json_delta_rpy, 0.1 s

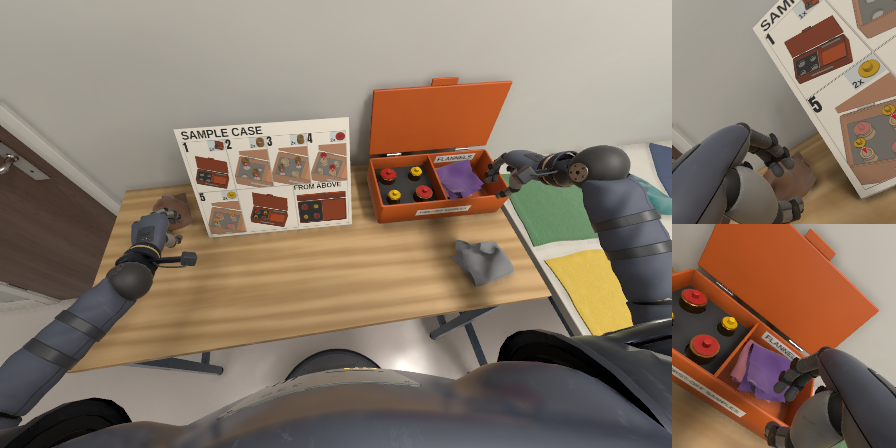R 483 -461 1024, 9 0 -100, 100 0 9, 30, tips 15 24 124, 24 69 125, 6 69 125, -10 40 66, -21 39 59. L 528 359 929, 49 6 -87, -86 -9 -49, 30, tips 15 -25 125, 24 -69 125, 6 -69 125, -10 -40 66, -21 -39 59. Base. Head -8 58. Camera 118 -9 1525, 52 -7 -85, -14 -99 0

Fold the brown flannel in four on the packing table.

{"left": {"position": {"x": 5.7, "y": 2.1, "z": -6.7}, "rotation": {"roll": 0.4, "pitch": -2.4, "yaw": 2.3}}}
